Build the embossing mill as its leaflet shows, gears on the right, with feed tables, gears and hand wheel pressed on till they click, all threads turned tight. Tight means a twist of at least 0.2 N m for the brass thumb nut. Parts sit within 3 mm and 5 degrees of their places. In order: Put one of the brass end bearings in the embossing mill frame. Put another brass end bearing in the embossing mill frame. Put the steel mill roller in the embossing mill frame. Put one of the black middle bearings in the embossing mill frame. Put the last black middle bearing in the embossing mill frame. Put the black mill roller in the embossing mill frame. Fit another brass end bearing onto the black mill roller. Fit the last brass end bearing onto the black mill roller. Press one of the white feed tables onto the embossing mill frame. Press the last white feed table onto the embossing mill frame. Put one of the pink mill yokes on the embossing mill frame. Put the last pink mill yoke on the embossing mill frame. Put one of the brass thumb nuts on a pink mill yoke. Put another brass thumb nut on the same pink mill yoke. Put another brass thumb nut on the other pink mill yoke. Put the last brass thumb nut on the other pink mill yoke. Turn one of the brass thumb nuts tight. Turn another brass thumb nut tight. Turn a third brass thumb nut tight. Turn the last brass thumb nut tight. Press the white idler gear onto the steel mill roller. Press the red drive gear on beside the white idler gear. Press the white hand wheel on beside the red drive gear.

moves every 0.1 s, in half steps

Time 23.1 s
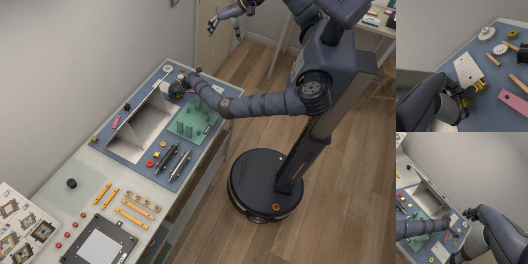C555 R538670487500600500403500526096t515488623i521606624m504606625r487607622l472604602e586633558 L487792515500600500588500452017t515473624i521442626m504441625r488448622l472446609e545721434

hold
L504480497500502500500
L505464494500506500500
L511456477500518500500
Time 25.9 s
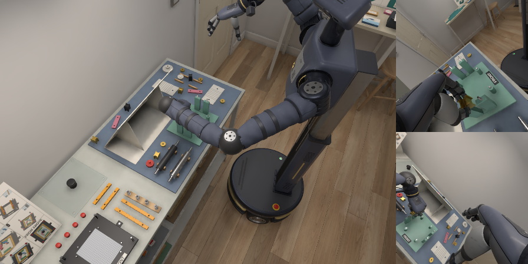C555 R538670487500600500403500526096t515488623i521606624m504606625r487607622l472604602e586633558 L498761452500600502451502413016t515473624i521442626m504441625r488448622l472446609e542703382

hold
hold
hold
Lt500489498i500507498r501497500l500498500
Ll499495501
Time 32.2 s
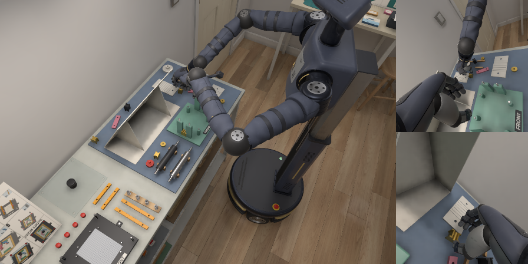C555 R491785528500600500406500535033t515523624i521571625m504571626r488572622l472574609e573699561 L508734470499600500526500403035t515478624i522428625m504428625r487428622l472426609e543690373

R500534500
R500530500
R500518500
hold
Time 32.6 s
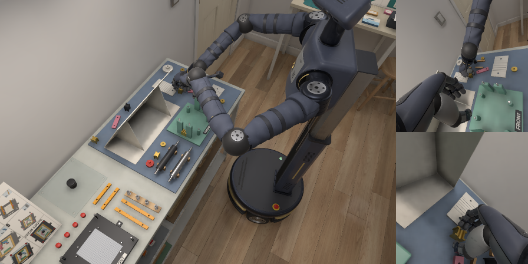C555 R491791528500600500406500535033t515523624i521571625m504571626r488572622l472574609e573703559 L508735470500600500526500403035t515478624i522428625m504428625r487428622l472426609e543690373

hold
hold
hold
Rt500503500i500496500m500495499r500495500l500496500
Rt500504500l500495500
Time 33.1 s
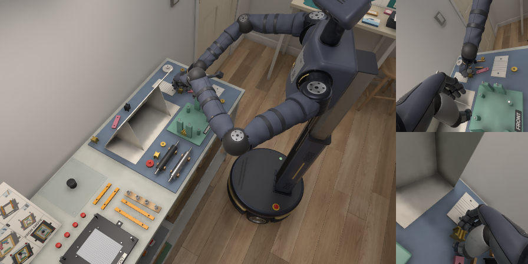C555 R491791528500600500406500535032t515523624i521570625m504570625r488571622l472573609e573703558 L508735470499600500526500403035t515478624i522428625m504428625r487428622l472426609e543690373

Ri500496500m500495500r500495500l500495500
Rt500503500i500496500m500496500r500495500l500495500
Rt500503500i500496500m500496500r500495500l500495500
Rt500503500i500495500m500495500r500495500l500495500
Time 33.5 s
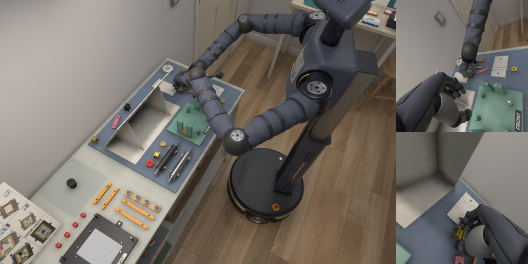C555 R491791528500600500406500535021t515528624i521564625m504564625r488563622l472565609e573703558 L508735470499600500526500403035t515478624i522428625m504428625r487428622l472426609e543690373

Rt500503500i500495500m500496500r500495500l500494500
Rt500501500i500495500m500501500r500495500l500494500
Rt500503499i500499499m500500499l500497500
Rt500507498i500498499m500499499
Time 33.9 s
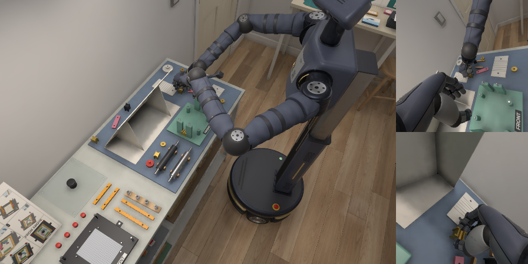C555 R491791528500600500406500535019t515529624i521562625m504563625r488558622l472559609e573703558 L508735470499600500526500403035t515478624i522428625m504428625r487428622l472426609e543690373

Rt501512497i500496498m500497499
Rt501510497
Rt501510498i500494498m500496499r500499500l500499500
hold
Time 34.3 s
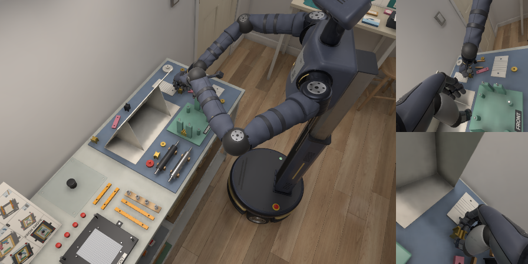C555 R491791528500600500406500535017t515531624i521562625m504563625r488557622l472560609e573703558 L508735470499600500526500403035t515478624i522428625m504428625r487428622l472426609e543690373

Ri499493498
hold
hold
R503482499 L500486500
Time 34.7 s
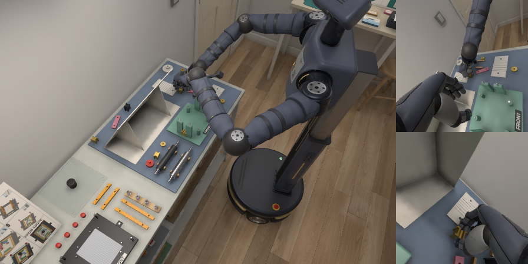C555 R491791528500600500406500535017t515530624i521562625m504562625r488557622l472559609e573703558 L508734470500600500526500403035t515478624i522428625m504428625r487428622l472426609e543690373

R506466496500496500500 L502468501
R514456489500484500500e505464527 L502446501
R527458480500472500500e507460532 L502436501
R532460475500466500500 L502446501
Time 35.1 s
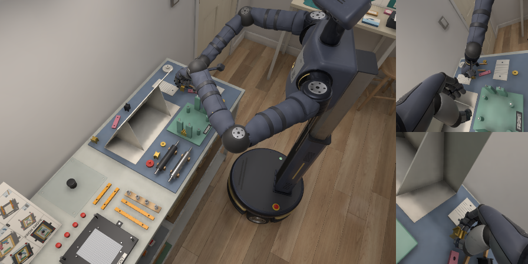C555 R495782524499600500402499522017t515530624i521562625m504562625r488557622l472559609e574697564 L508723470499600500526501403035t515478624i522428625m504428625r487428622l472426609e543686373

R534464474498464499500 L502462501
R533464472498464499500 L500480500
R533466472500462500500 L500494500499500497500
R535464473500462500500
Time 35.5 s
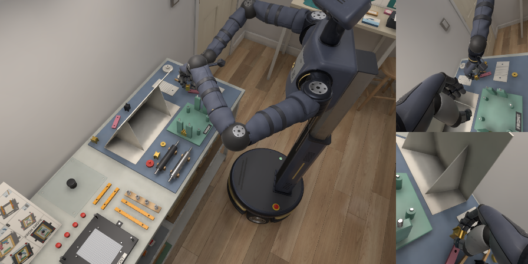C555 R502775519499600500400499494017t515530624i521562625m504562625r488557622l472559609e577690571 L508720470500600500526500403035t515478624i522428625m504428625r487428622l472426609e542684374

R535464473500464500500e510462520
R535466473500464500500e507460514 Le501496498
R533466472498464499500
R532466471498464499500
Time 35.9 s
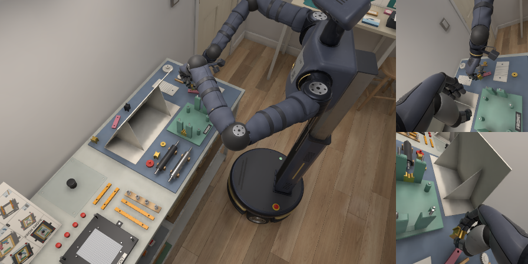C555 R509768513499600499405499468017t515530624i521562625m504562625r488557622l472559609e579683574 L508720470500600500526500403035t515478624i522428625m504428625r487428622l472426609e542683374

R532466471500462500500
R531468468500462500500
R529470467500464500500
R527472466498464499500
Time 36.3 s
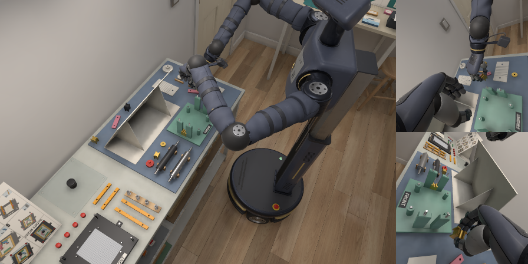C555 R516761506499600499417499444017t515530624i521562625m504562625r488557622l472559609e580675575 L508720470500600500526500403035t515478624i522428625m504428625r487428622l472426609e542684374

R525474466498464499500e498476495
R522476464500464500500
R517482464500466500500
R509488467500474500500
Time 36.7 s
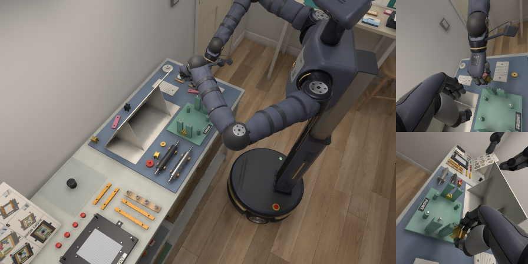C555 R520757498499600499434498425017t515530624i521562625m504562625r488557622l472559609e578670573 L508720470500600500526500403035t515478624i522428625m504428625r487428622l472426609e542683374

R505494471500480500500
R504498473500482500500
R501500474498482499500
R501504474498482499500t500510497i500494498 L500498500
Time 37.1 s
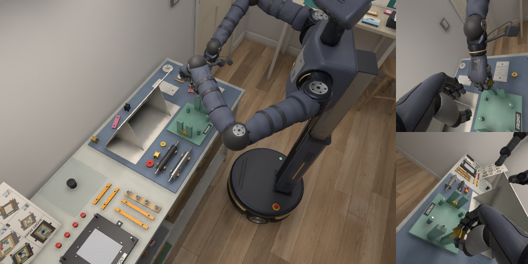C555 R520757492499600498445498417017t515530624i521562625m504562625r488557622l472559609e577673571 L508720470500600500526500403035t515478624i522428625m504428625r487428622l472426609e542683374

R502512477500484500500e492518489
R501520485499490502500e489518486
R500524491500494500500
R502516496500498500500
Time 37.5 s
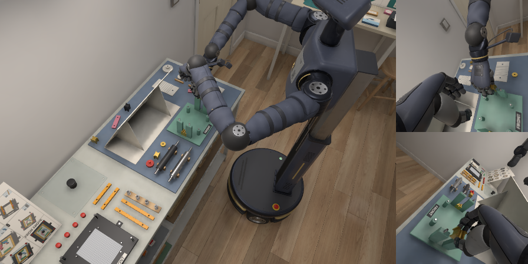C555 R520761489499600498451498413017t515531624i521562625m504562625r488557622l472559609e575678568 L508719470500600500526500403035t515478624i522428625m504428625r487428622l472426609e542683374

hold
hold
R500498500
Ri500494499m500496499r500503500l500502500
